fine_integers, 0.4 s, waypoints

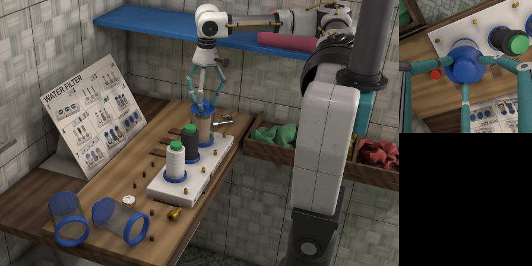R 452 -537 978, 0 1 -100, 77 64 0, 52, tips 0 -32 200, 28 17 199, -28 16 199. Base. Camera -25 841 1702, 29 -82 -50, -93 -36 5
45154,-53686,97804,-13374,-28364,-70,5228,0,-3246,19977,2833,1659,19929,-2791,1632,19914,0,0,0

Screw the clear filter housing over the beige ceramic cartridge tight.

45189,-53712,97809,2279,-31268,13,5237,0,-3240,19980,2836,1639,19905,-2812,1633,19913,-2,11,0
